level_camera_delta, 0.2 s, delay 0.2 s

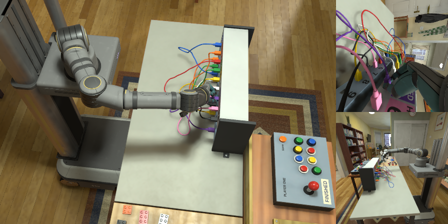R 188 1081 715, 67 74 1, -1 0 100, 1, tips 18 31 103, 14 51 105, 6 38 53. Base. Camera 1262, 0 86 52, 100 0 0

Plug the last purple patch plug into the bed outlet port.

R510501496500500499499t499527486i505469482m500500500 B500500500
